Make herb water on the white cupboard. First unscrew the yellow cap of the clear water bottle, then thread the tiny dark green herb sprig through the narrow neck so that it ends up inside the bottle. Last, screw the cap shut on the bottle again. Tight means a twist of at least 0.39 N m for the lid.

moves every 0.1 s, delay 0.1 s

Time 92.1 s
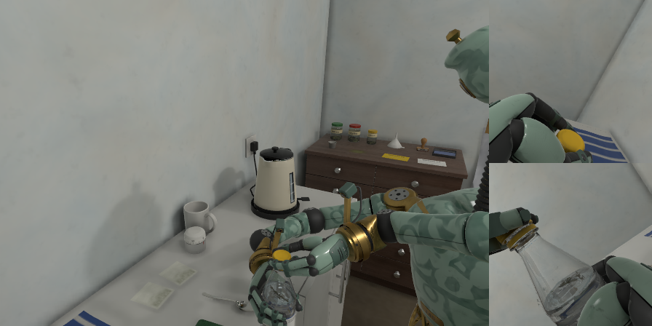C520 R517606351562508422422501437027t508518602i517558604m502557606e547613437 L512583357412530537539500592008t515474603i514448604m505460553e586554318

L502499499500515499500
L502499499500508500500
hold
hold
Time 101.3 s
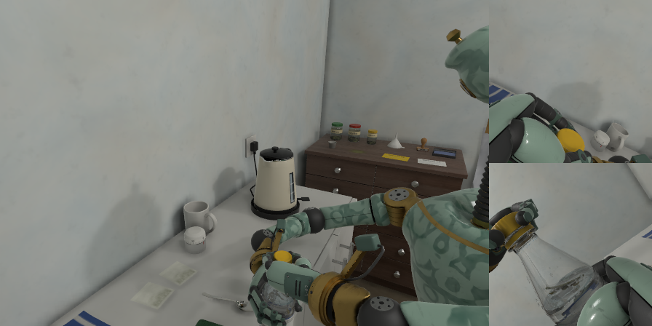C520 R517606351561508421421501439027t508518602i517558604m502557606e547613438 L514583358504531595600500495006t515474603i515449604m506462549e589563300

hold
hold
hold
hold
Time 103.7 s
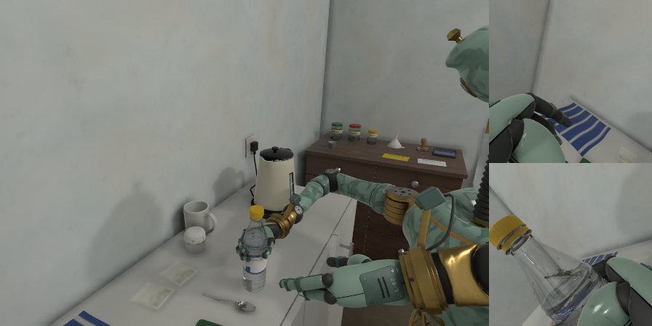C520 R504605390494507400400502506025t508519602i518558604m502555605e568597471 L520570332458549576587498549046t513500605i513421606m506463562e615545307

R502499498501500500500 Le495507490
R502499499 Le495507489
Ri498465484m502483492 Le495508489
R502499500501500500500 Le495509490
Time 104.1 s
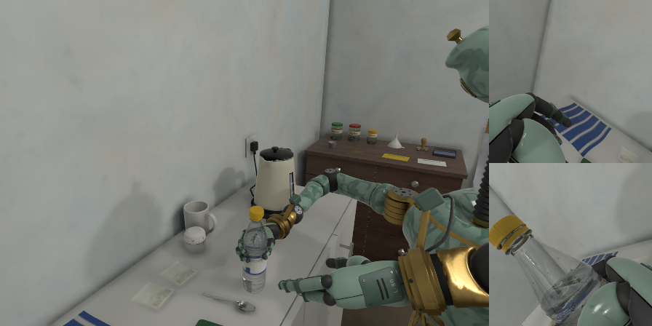C520 R504605389494507400400502506025t508519602i518558604m502555605e568597471 L520570332458549576587498549046t513501605i513421606m506463562e614548302

Le494509489
Le493510489
Le493511489
Le492513488
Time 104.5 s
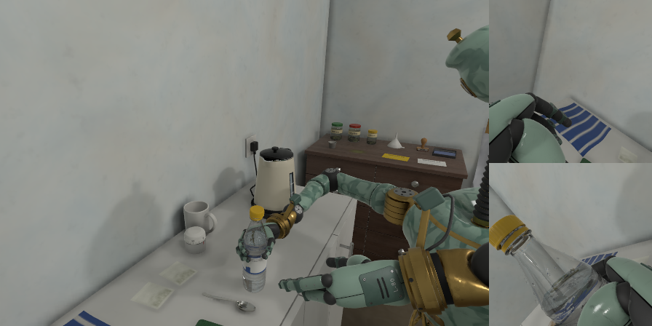C520 R504605390494507400400502506025t508519602i518558604m502555605e568597471 L520570332458549576587498549046t513501605i513421606m506463562e613551297

Le492514487
Le491515488
Le490517488
Le488518488
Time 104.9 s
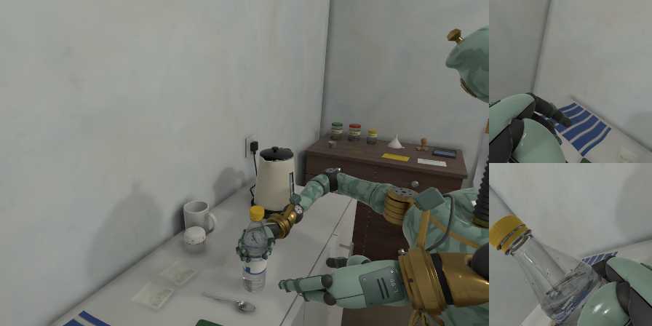C520 R504605390494507400400502506025t508519602i518558604m502555605e568597471 L520570332458549576587498549046t513501605i513421606m506463562e612557292

Le488519489
R500499507500504500500 L503499496499497500500t500501500i500499500e491513493
R495498525500514501500 L506493488496490498500e501500500
R491497541500523501500 L510488482494485498500t500501500i500499500
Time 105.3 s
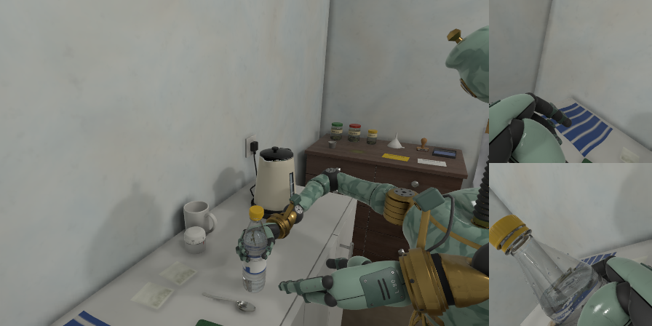C520 R504605391492507401400502509025t508519602i518558604m502555605e569596471 L520570331457550575586498551046t513501605i513421606m506463562e608564287

R490498549500527500500 L510488483494485498500t500501500
R490499551501529499500 L508491487496487498500
R490500550501530499500 L504495492498493499500
R492500549501530500500 L501499496499498500500
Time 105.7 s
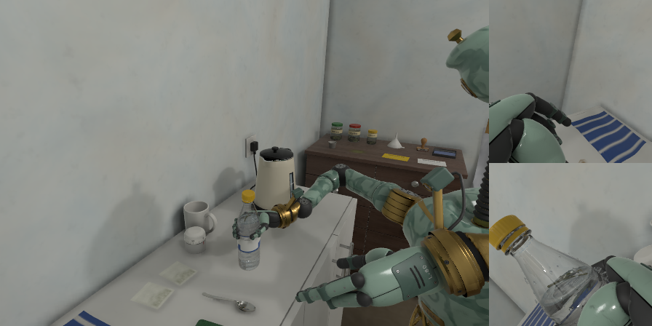C520 R498604412454507412411502546025t508519602i518558604m501555605e578595476 L523565324444557560573500569048t513502605i513420605m506463562e612560289

R493500549501530500500
R494499549500530500500
R496498549500530500500
R497497549500530500500
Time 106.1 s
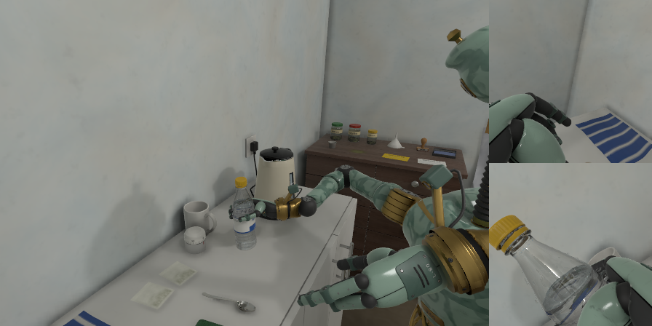C520 R493605435420507441441502581025t508519602i518558604m502555605e582597478 L523565323443557559572500570049t513502604i513420605m506463562e613559289

R497498548500530500500
R496498548501530500500
R494498548501530501500
R492499549500530501500
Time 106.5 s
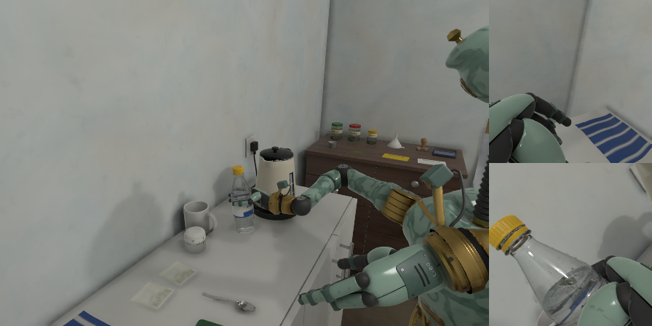C520 R490605459402508482482502598025t508519602i518558604m501555605e579595476 L523565323443557559572500570049t513502604i513420605m506463562e613559289

R489500550500530500500
R486501549500528500500
R482502545500524500500
R481502540500521500500
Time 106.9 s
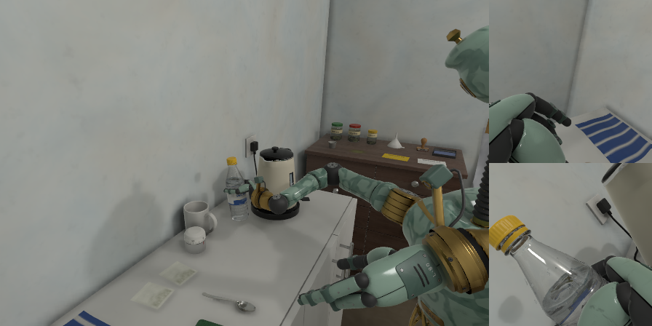C520 R484606483404507526526502596025t508519602i518558604m501555605e568592471 L523565323443557559572500570049t513502604i513420605m506463562e613559289

R485502530500516500500
R490501519500510501500
R496499508500505501500
L503500499
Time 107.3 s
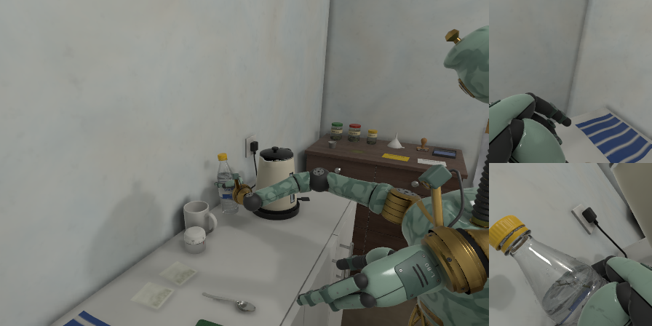C520 R477608498413507549549503587025t508519602i518558604m501555605e556592460 L522565323443557559572500570049t513502604i513420605m506463562e613559289

R502498498
hold
R502499499500500499500
hold
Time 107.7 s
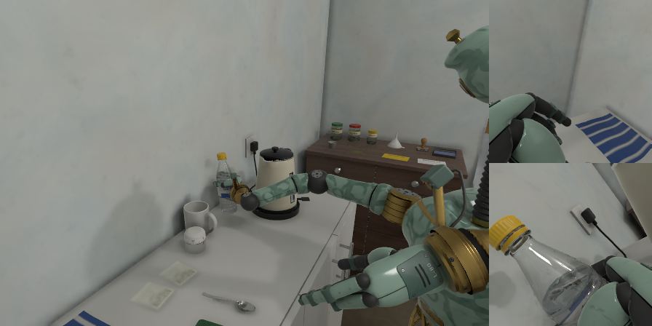C520 R476608499414507550550503586025t508519602i518558604m501555605e555593458 L523565323443557559572500570049t513502604i513420605m506463562e613560289

L501501499
L502501498
hold
L502500499
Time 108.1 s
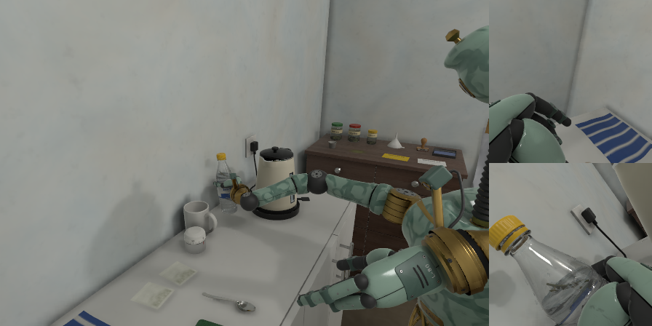C520 R476608499414507550550502586025t508519602i518558604m501555605e555593458 L523565323443557559572500570049t513502604i513420605m506463562e613560289

hold
hold
hold
hold
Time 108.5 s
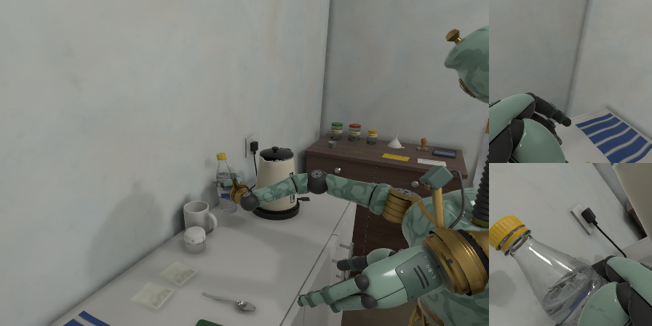C520 R476608499414507550550502586025t508519602i518558604m501555605e555593458 L523565323443557559572500570049t513502604i513420605m506463562e613560289

hold
hold
hold
hold
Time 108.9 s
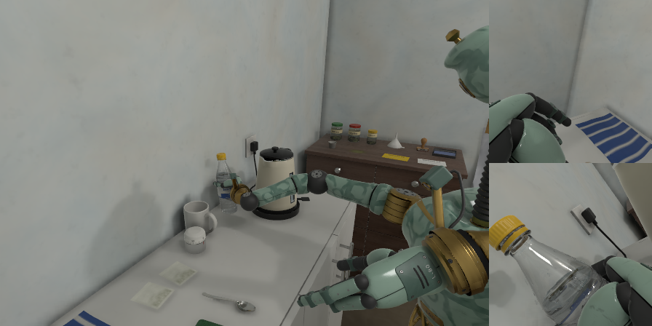C520 R476608499414507550550502586025t508519602i518558604m501555605e555593458 L523565323443557559572500570049t513502604i513420605m506463562e613560289

hold
hold
hold
hold
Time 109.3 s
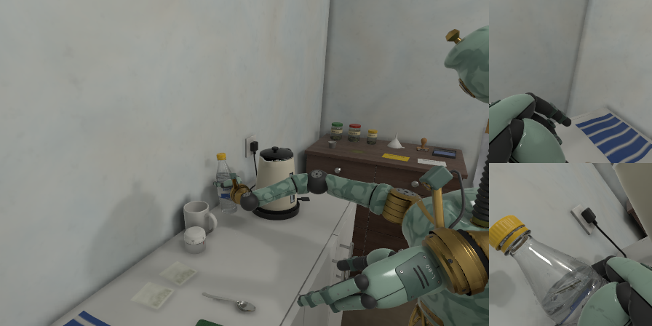C520 R476608499414507550550502586025t508519602i518558604m501555605e555593458 L523565323443557559572500570049t513502604i513420605m506463562e613560289

hold
hold
hold
hold
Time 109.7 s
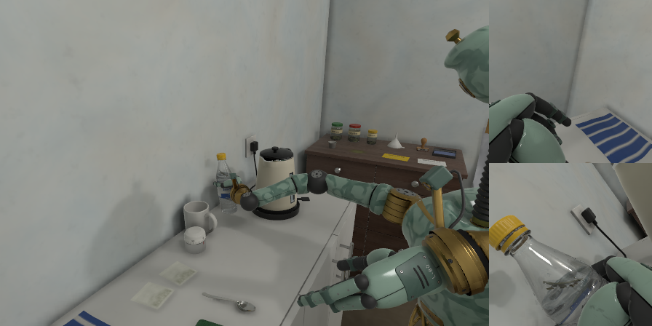C520 R476608499414507550550502586025t508519602i518558604m501555605e555593458 L523565323443557559572500570049t513502604i513420605m506463562e613560289

hold
hold
hold
hold
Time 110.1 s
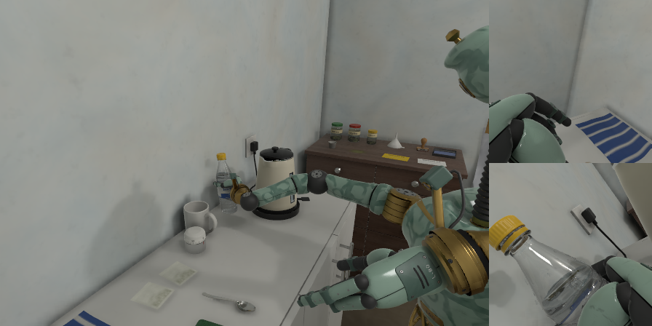C520 R476608499414507550550502586025t508519602i518558604m501555605e555593458 L523565323443557559572500570049t513502604i513420605m506463562e613560289

hold
hold
hold
hold
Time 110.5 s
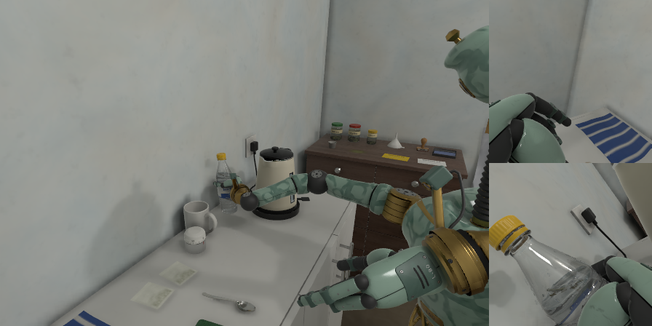C520 R476608499414507550550502586025t508519602i518558604m501555605e555593458 L523565323443557559572500570049t513502604i513420605m506463562e613560289

hold
hold
hold
hold
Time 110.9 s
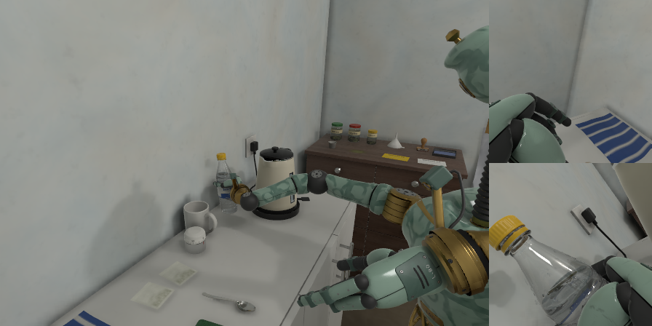C520 R476608499414507550550502586025t508519602i518558604m501555605e555593458 L523565323443557559572500570049t513502604i513420605m506463562e613560289

hold
hold
hold
hold
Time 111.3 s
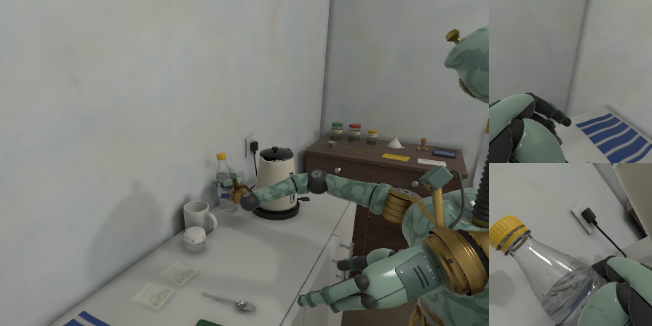C520 R476608499414507550550502586025t508519602i518558604m501555605e555593458 L523565323443557559572500570049t513502604i513420605m506463562e613560289

hold
hold
hold
hold
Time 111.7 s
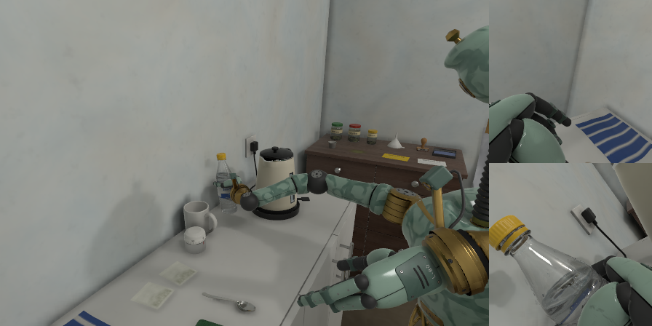C520 R476608499414507550550502586025t508519602i518558604m501555605e555593458 L523565323443557559572500570049t513502604i513420605m506463562e613560289

hold
hold
hold
hold
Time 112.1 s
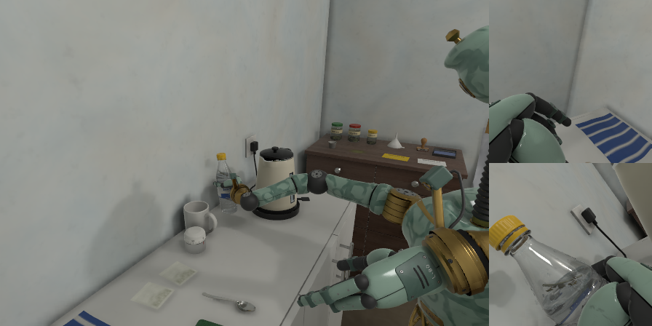C520 R476608499414507550550502586025t508519602i518558604m501555605e555593458 L523565323443557559572500570049t513502604i513420605m506463562e613560289

hold
hold
hold
hold
